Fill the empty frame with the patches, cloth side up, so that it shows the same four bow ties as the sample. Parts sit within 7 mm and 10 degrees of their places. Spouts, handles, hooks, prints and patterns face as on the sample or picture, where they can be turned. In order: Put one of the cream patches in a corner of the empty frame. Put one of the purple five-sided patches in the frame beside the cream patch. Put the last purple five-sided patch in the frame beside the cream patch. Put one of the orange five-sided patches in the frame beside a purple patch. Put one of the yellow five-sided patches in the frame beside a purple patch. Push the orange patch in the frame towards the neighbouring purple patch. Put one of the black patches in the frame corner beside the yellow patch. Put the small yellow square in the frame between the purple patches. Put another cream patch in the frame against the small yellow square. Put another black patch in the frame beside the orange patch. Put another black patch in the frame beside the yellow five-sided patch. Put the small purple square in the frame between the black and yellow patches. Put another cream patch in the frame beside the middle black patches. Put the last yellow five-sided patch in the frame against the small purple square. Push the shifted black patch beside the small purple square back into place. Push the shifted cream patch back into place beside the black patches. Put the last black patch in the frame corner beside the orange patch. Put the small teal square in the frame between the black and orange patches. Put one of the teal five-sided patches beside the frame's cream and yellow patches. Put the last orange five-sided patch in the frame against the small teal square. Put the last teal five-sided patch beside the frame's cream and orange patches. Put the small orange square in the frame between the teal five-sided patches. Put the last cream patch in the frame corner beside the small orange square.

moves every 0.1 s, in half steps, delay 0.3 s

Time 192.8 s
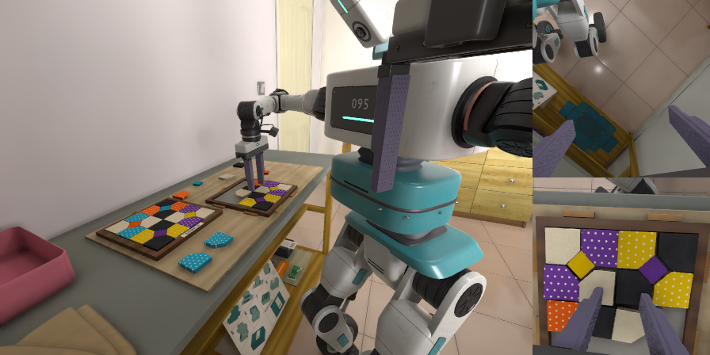C520 R491587452504600505436507423050e518517517 L541532297500600500538500407128e598498261

R478500504498574503500
R477500505499574504500
R478502504500572503500
R478502504500572503500
R478502504500572503500
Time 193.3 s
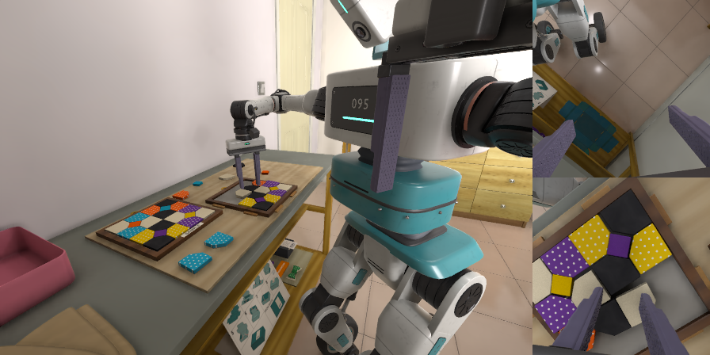C520 R485587453503600501402504481050e519518518 L541532297500600500538500407128e598498261

R479504505500568503500
R482506504502560504500
R486506502502544504500
R490506500500528503500
hold
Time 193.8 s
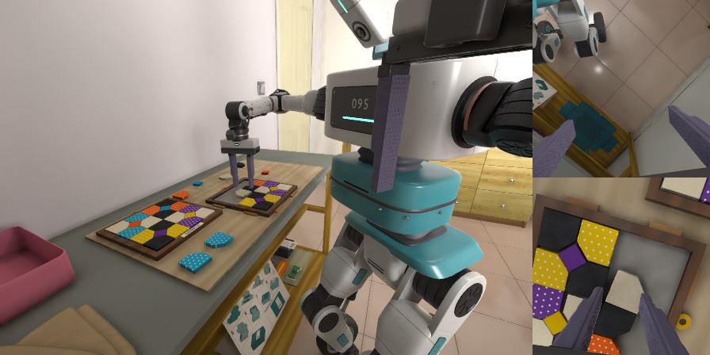C520 R478588454501600500412501548050e518517518 L541532297500600500538500407128e598498261

R500500500500502500500
hold
R500500500500500500500
R496500502502500501500
R481500513506500509500
R465502525510500517500
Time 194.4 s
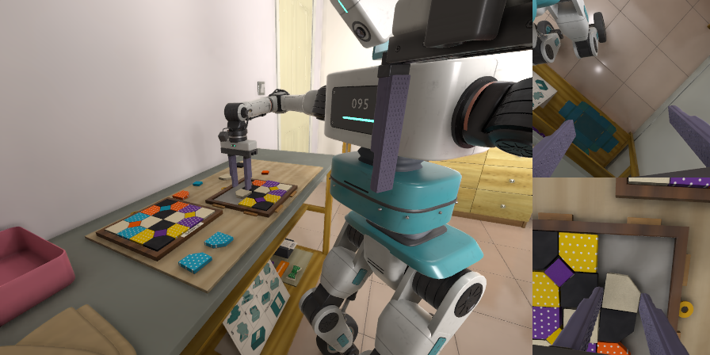C520 R478588454500600500417500555050e518517518 L541532297500600500538500407128e598498261

R467510526510500517500
R476518517508500513500
R487518508504500508500
R496512502
R501506498500496500500
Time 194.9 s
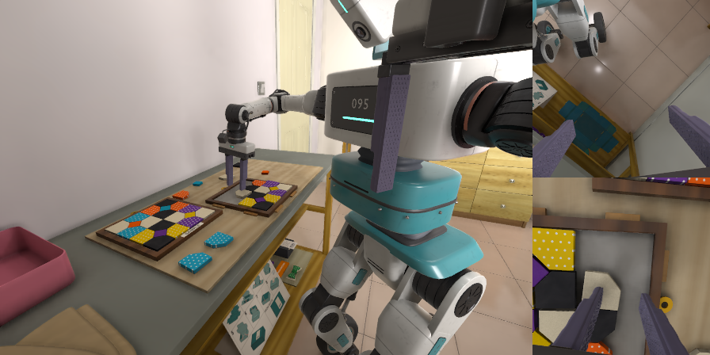C520 R471591459488599508418486555050e518518518 L541532297500600500538500407128e598498261

R503504495500490500500
R506504492500488500500
R509504491500488500500
R507504493501490498500
R506502495501492498500
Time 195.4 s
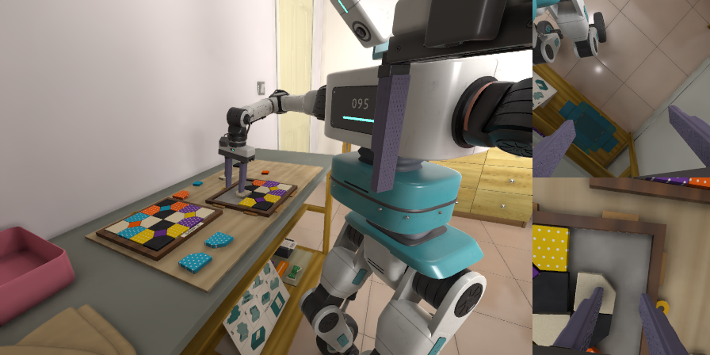C520 R471592459487599507415485550050e518518518 L541532297500600500538500407128e598498261

R504500498
R503496500
R504490498497500498500
R508484496496500495500
R516484492496500492500
